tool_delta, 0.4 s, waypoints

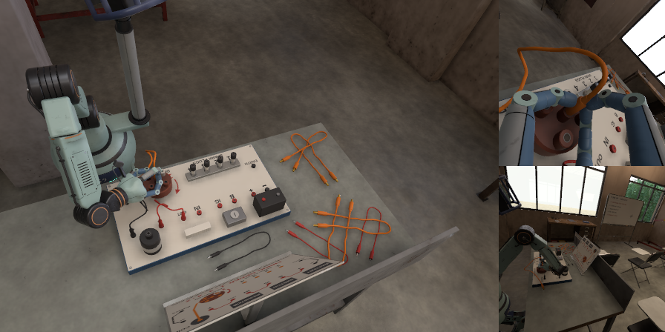R -209 926 664, 57 25 79, 82 -16 -54, 8, tips 0 -16 132, 9 8 130, -3 8 130. Base. Camera 1047, 8 79 61, 99 -10 0

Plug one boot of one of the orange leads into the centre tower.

R501501497500500500503t500498500i500500501m500501500
